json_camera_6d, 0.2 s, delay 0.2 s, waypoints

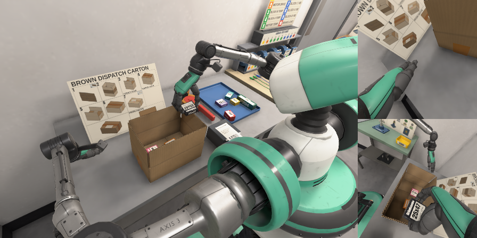R 40 -49 729, 18 76 62, -90 38 -21, 50, tips 15 14 124, 23 79 125, 6 79 125, -10 42 56, -22 42 51. L -332 192 669, -3 88 47, 22 47 -86, 30, tips 55 -104 74, 27 -144 97, 5 -153 102, -17 -145 97, -39 -123 85. Base. Camera 692, 7 -74 -66
{"right": {"position": [0.040, -0.049, 0.729], "rotation": [0.398, 0.522, -0.755, -0.900, 0.379, -0.213], "gripper": 0.050, "thumb": [0.015, 0.014, 0.124], "index": [0.023, 0.079, 0.125], "middle": [0.006, 0.079, 0.125], "ring": [-0.010, 0.042, 0.056], "little": [-0.022, 0.042, 0.051]}, "left": {"position": [-0.332, 0.192, 0.669], "rotation": [0.976, -0.075, 0.205, 0.216, 0.468, -0.857], "gripper": 0.030, "thumb": [0.055, -0.104, 0.074], "index": [0.027, -0.144, 0.097], "middle": [0.005, -0.153, 0.102], "ring": [-0.017, -0.145, 0.097], "little": [-0.039, -0.123, 0.085]}, "base": [0.000, 0.000, 0.000]}

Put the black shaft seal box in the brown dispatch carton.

{"right": {"position": [0.005, 0.046, 0.726], "rotation": [0.503, 0.493, -0.710, -0.846, 0.450, -0.286], "gripper": 0.036, "thumb": [0.017, 0.035, 0.120], "index": [0.022, 0.068, 0.123], "middle": [0.006, 0.069, 0.122], "ring": [-0.010, 0.041, 0.057], "little": [-0.022, 0.042, 0.051]}, "left": {"position": [-0.332, 0.191, 0.668], "rotation": [0.976, -0.078, 0.204, 0.217, 0.470, -0.856], "gripper": 0.030, "thumb": [0.055, -0.103, 0.075], "index": [0.027, -0.143, 0.097], "middle": [0.004, -0.154, 0.101], "ring": [-0.017, -0.145, 0.097], "little": [-0.039, -0.122, 0.085]}, "base": [0.000, 0.001, 0.001]}
